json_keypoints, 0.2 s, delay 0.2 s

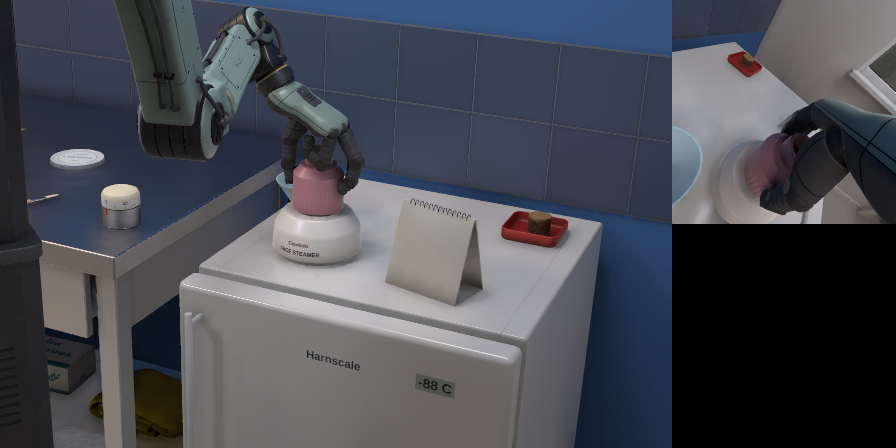R 497 329 128, 0 0 -100, 66 -75 0, 76, tips 20 6 148, 31 102 150, 8 102 150, -13 51 67. Base. Camera -296 -1174 731, 45 81 -37, 88 -47 3
{"arm": {"points": [496.4, 328.1, 248.5, 464.9, 364.6, 128.5, 529.0, 292.5, 128.5], "thumb": [20.1, 6.3, 148.5], "index": [31.0, 102.0, 149.8], "middle": [7.9, 101.8, 149.5], "ring": [-13.4, 51.3, 67.5]}, "base": [0.0, 0.0, 0.000]}

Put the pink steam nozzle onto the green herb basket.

{"arm": {"points": [495.3, 329.7, 248.4, 460.5, 365.2, 128.3, 531.2, 294.8, 128.5], "thumb": [20.2, 4.2, 148.5], "index": [30.0, 103.4, 149.8], "middle": [7.9, 104.0, 149.6], "ring": [-13.4, 51.3, 67.4]}}
